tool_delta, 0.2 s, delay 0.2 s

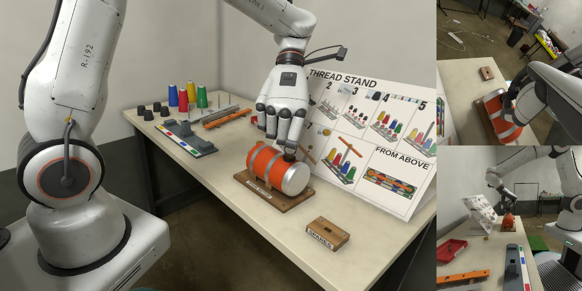R 166 299 549, 2 100 0, -31 1 -95, 11, tips 25 43 155, 26 86 157, 9 64 89, -14 61 79, -31 60 72. Base. Camera 431, -1 46 89, 100 1 0

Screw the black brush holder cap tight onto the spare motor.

R499499500499499598489t500508497i500492496m500500500r500500500l501499500 B500500500
